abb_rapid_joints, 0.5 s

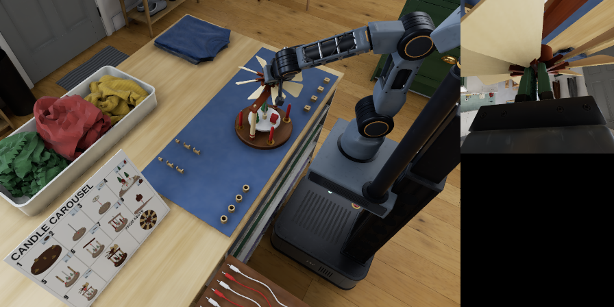R joints -27 -6 122 -40 59 -89, 425 68 306, 41 -41 -82, 71 71 0, 7. Torso joints 474. Base. Camera 66 910 1083, 32 -50 -81, -84 -54 0
MoveAbsJ [-26.6,-5.9,121.7,-39.7,58.7,-88.9], vmax, fine, tool0;
g_MoveTo 6.8;
Set_torso [474.1];
Set_base [0.0,0.0,0.0];

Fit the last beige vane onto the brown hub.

MoveAbsJ [-26.6,-5.8,121.6,-39.7,58.7,-88.9], vmax, fine, tool0;
g_MoveTo 21.8;
Set_base [0.1,0.0,0.0];
